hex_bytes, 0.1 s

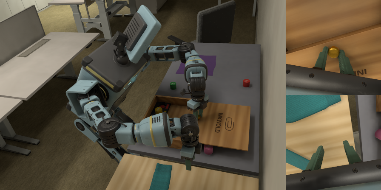R 85 896 746, 0 100 1, 37 -1 93, 49. L 172 932 1073, 0 100 1, 76 -1 64, 27. Base. Camera 1017, -8 57 82, 99 13 0

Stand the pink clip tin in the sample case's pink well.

8008008008008008008D186A7D1800800800800D9D800800800
